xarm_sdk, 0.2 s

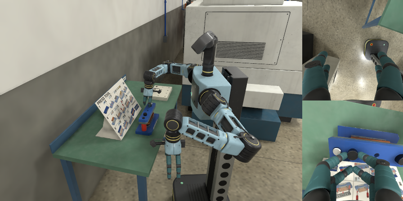R 410 -193 999, 10 -2 -99, 13 99 0, 20, tips 18 -18 131, 19 19 131, -19 7 127, -19 -6 127. L 299 481 1081, 0 0 -100, 0 -100 0, 112, tips 19 66 131, 19 -66 131, -19 -66 131, -19 66 131. Base. Camera 379 1137 1738, 0 -88 -47, -100 1 -3
right.set_servo_cartesian([409.6, -193.4, 999.2, -179.8, 5.9, 172.4])
right.set_gripper_position(156)
right.move_thumb(18.3, -18.2, 131.0)
right.move_index(18.6, 18.5, 131.1)
right.move_middle(-18.6, 6.5, 126.6)
right.move_ring(-18.6, -6.2, 126.7)
left.set_servo_cartesian([299.0, 481.1, 1080.7, -180.0, 0.1, 0.0])
left.set_gripper_position(850)
left.move_thumb(18.6, 66.1, 131.1)
left.move_index(18.6, -66.1, 131.0)
left.move_middle(-18.6, -66.1, 131.0)
left.move_ring(-18.6, 66.1, 131.0)
base.move(0.0, 0.0, 0.0)

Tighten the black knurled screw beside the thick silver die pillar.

right.set_servo_cartesian([408.8, -187.9, 1002.4, -180.0, 6.7, 190.6])
right.set_gripper_position(188)
right.move_thumb(18.3, -21.2, 131.0)
right.move_index(18.6, 21.6, 131.1)
right.move_middle(-18.6, 9.6, 126.6)
right.move_ring(-18.6, -9.1, 126.7)
left.set_servo_cartesian([299.0, 481.1, 1080.6, -180.0, 0.1, 0.0])
base.move(0.1, -0.2, 0.0)
